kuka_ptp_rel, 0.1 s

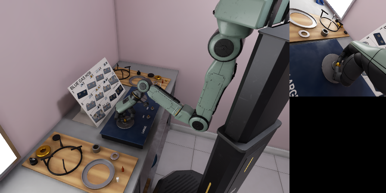R joints -28 -3 117 23 -85 -36, 411 285 68, 0 0 -100, 37 93 0, 4, tips 22 37 129, 24 69 131, 8 53 89, -13 49 80. Torso joints 687. Base. Camera -322 630 865, 66 -44 -61, -54 -84 1

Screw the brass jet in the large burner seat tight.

GRIP(0.0)
SET_thumb({thumb_x 1.0, thumb_y 7.5, thumb_z -3.2})
SET_index({index_x 2.1, index_y -6.7, index_z -4.0})
SET_middle({middle_x 0.0, middle_y 0.0, middle_z -2.0})
SET_ring({ring_x 0.0, ring_y 0.0, ring_z -2.0})
